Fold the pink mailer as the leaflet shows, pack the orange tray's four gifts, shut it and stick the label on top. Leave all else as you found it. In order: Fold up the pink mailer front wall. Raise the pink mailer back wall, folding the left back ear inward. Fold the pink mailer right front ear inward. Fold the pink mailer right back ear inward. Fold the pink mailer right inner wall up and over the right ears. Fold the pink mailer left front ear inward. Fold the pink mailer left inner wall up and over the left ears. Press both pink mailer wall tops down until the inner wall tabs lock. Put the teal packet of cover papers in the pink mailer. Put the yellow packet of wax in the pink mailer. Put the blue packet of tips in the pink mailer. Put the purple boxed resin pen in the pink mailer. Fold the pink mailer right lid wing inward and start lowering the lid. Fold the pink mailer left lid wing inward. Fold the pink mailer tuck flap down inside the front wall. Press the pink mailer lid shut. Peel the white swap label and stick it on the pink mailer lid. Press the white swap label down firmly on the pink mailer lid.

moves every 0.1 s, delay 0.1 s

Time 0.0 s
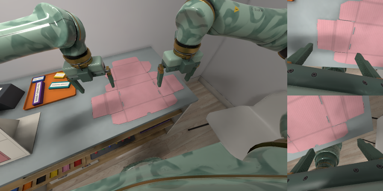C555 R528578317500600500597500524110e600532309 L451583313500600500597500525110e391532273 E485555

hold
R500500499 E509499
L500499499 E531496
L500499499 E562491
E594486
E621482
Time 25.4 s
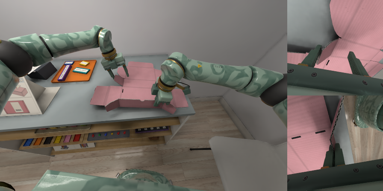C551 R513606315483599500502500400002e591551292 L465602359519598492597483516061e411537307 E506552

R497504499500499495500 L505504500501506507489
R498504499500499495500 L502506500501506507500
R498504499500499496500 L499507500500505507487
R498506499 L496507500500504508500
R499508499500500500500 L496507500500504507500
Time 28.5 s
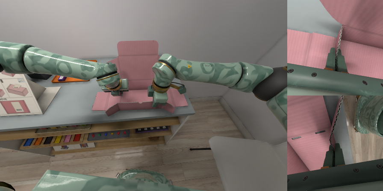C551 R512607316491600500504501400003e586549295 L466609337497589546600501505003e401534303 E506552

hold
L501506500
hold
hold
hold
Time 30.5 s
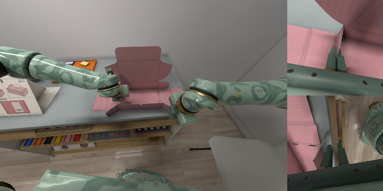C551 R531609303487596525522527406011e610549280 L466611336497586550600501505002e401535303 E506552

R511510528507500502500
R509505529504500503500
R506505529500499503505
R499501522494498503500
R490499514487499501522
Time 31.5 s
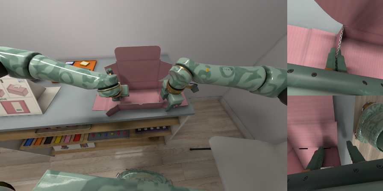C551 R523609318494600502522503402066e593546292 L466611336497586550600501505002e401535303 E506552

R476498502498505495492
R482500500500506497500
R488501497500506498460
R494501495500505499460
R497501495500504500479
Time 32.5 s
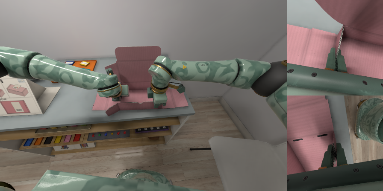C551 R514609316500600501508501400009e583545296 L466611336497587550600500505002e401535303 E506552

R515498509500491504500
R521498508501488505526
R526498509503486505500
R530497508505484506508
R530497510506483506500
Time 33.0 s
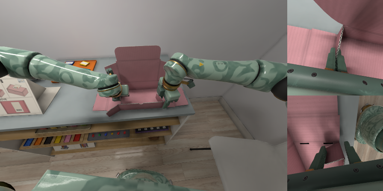C551 R526607321490599504532507405055e598545289 L466611336497587550600500505002e401535303 E506552

R527498512505483506500
R522499515505484506500
R518500518505484506500
R516500520505483506500
R515499521506484506500
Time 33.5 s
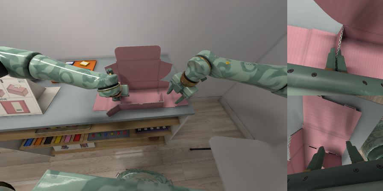C551 R538606329476597509558522422055e609546281 L466611336497587550600500505002e401535303 E506552

R514499521506484507500
R514499521506483507503
R514499521506483506500
R514499521505484506500
R512500521505484507500
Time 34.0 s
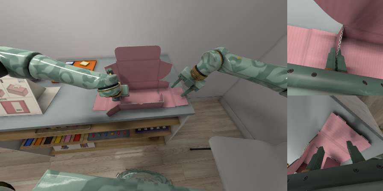C551 R547606340461592509575538446058e612548278 L466611336497587550600500505002e401535303 E506552

R509501523505484506500
R502502528503486504500
R494504529502489503500
R486505520503492502500
R482506507506495501500
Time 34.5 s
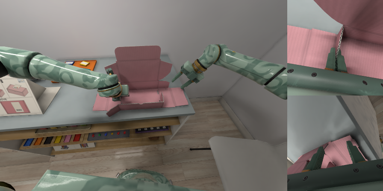C551 R546607353452587504582547467058e603550285 L466611336497587550600500505002e401535303 E506552

R483506496510498498500
R486505488514500497500
R489503485516500496500
R491502485516500494495
R489501487515498492500
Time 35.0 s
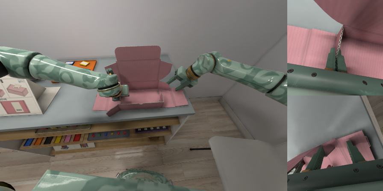C551 R539609347457587526586548482053e610552280 L466611336497587550600501505002e401535303 E506552

R487500490514497490489
R483500491512497487500
R480500492510497486484
R477501492508497485500
R474502492507497484485
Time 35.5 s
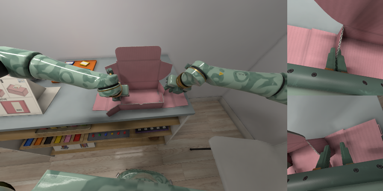C551 R529609341476587543596528496026e605548284 L466611336497587550600501505002e401535303 E506552

R472503492505496483500
R471503494503495483490
R470504499501495486500
R476502506500497490500
R481501511499499495500
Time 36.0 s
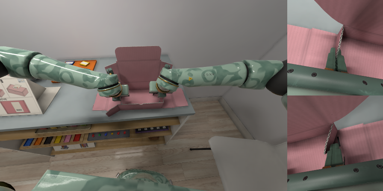C551 R515610340497588547600501504000e585541296 L466611336497587549600501505002e401535303 E506552

R484500515
R485500518
R486500517
R491501510
hold
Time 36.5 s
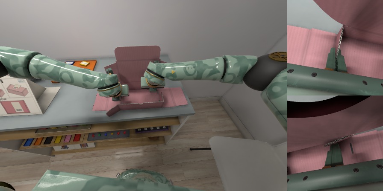C551 R508610347498588547600500504000e575542299 L466611336496587549600501506002e401535303 E506552

hold
hold
R508490494497500503500 L499507499
R516480486494501506500 L499504499
R523476484492502507500 L500503499
R528476486491502507500
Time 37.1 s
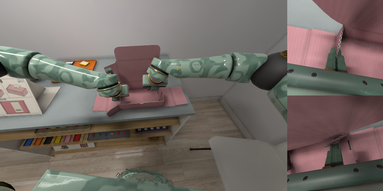C551 R511605344494590543600505504000e581539296 L466611335497587549600501505002e401535302 E506552

R533479490489503508500e539498483
R538482493488504509500
R542490496488505510500 L500503500499500497500
R545497498489505510500 L500502500499501495500
R548503499489505510500 L499502500499501495500
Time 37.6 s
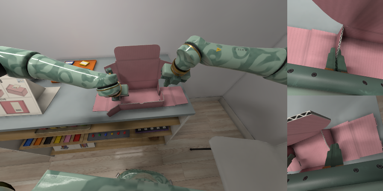C551 R532595339479595523597523493000e605539284 L466611335499587549600498505002e399536301 E506552

R550506500489505510500 L500502499500500495500
R550508500489506510500 L500502499500500495500
R547509501489506510500 L499502500499500495500
R538514500491504508500 L499502500
R526519500494503506500 L500503500500499498500
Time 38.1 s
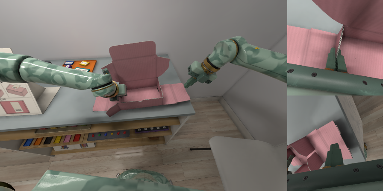C551 R559599339462592507590538477000e617544273 L465611335506587549599490504002e395537299 E506552

R510527500496502503500
R497531500 L499502500499500499500
R487522499
R481509498499500499500 L500503500499500500500
R479494498500498499500 L500504500499499502500
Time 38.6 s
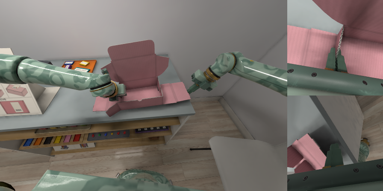C551 R559612339459591503587540473000e615550274 L465611335507587549599490504002e395538299 E506552

R479484498501496500500 L500505500499500503500
R474478497502495501500 L502506499498501503500
R468478497503494502500 L503507499498501503500
R468482498503493504500 L502509499498501502500
R473488498502493506510 L502510499498501502500
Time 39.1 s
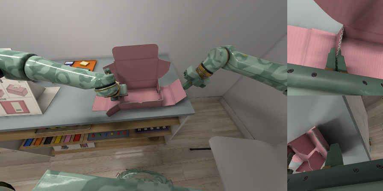C551 R546602338457590503589542482000e612547278 L465611336498587549600499506002e400535302 E506552

R477493498502493508500
R482497499503494509524
R483499498503494508500
R482500498503495507525
R477500497502496505500
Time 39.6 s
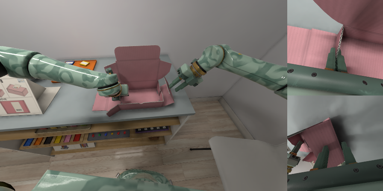C551 R535599337445584501583555495048e610551279 L465611336496587549600501506002e401535303 E506552

R474500497501498502509
R474500498501499499500
R475499499501499497495
R478500499502499495500
R481502499503499492493
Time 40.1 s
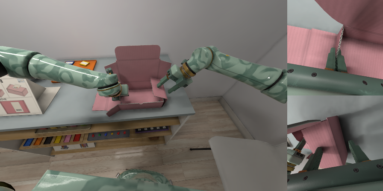C551 R522599335445583502583555499063e604551285 L466611336496587549600501506002e401535303 E506552

R486504500504499488500
R490506500504499484500
R492508500504498483497
R494510501504498484496
R496512501504498485500
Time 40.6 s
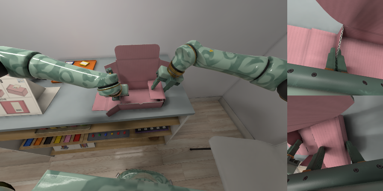C551 R517600335465593506594535504056e596544291 L465611336496587549600501506002e401535303 E506552

R498514501503499487495
R500514501502499489500
R502514501502499491492
R506515502502500491500
R507516502502500490490
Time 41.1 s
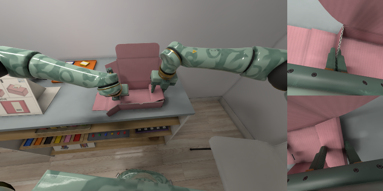C551 R518604336489599512599510508045e586537296 L466611336496587548600501506002e401535303 E506552

R509515502501500492490
R508512502500500495490
R509510502500500497465
hold
R502501501
